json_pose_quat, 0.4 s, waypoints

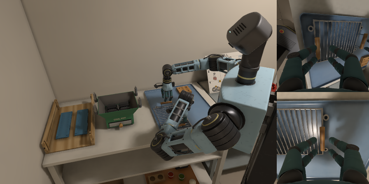R 527 -307 85, 0 0 -100, 70 -71 0, 30, tips 19 -23 131, 19 23 131, -19 23 131, -19 -23 131. L 356 -123 99, 25 -24 -94, 65 -68 35, 30, tips 19 23 131, 19 -23 131, -19 -23 131, -19 23 131. Base. Camera 13 743 897, 49 -68 -54, -83 -55 -6
{"right": {"position": [0.527, -0.307, 0.085], "rotation": [0.000, -0.925, -0.381, 0.000], "gripper": 0.030, "thumb": [0.019, -0.023, 0.131], "index": [0.019, 0.023, 0.131], "middle": [-0.019, 0.023, 0.131], "ring": [-0.019, -0.023, 0.131]}, "left": {"position": [0.356, -0.123, 0.099], "rotation": [0.161, 0.913, 0.369, 0.072], "gripper": 0.030, "thumb": [0.019, 0.023, 0.131], "index": [0.019, -0.023, 0.131], "middle": [-0.019, -0.023, 0.131], "ring": [-0.019, 0.023, 0.131]}, "base": [0.000, 0.000, 0.000]}

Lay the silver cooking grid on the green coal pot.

{"right": {"position": [0.527, -0.303, 0.051], "middle": [-0.019, 0.024, 0.131]}, "left": {"position": [0.351, -0.125, 0.051], "rotation": [0.160, 0.911, 0.373, 0.067]}}
